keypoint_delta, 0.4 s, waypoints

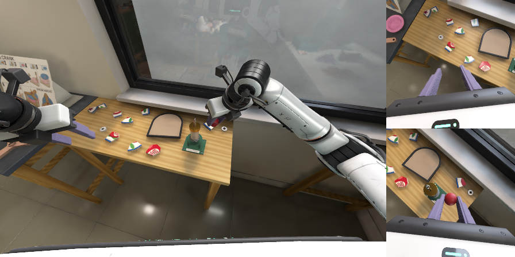R 86 372 363, -15 90 40, 93 -1 36, 37. L -370 336 253, -15 91 39, 94 0 35, 58. Base. Camera 1327, 0 75 66, 100 0 0

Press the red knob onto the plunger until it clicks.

R453441475501499496479500497 L500500500 B500500500
